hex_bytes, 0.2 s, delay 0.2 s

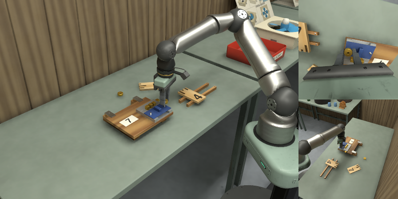R 64 735 1119, 0 100 0, -48 0 -88, 25. Base. Camera 1641, 0 55 84, 100 0 0

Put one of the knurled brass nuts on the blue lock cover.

80180083A800800800DC7800800800
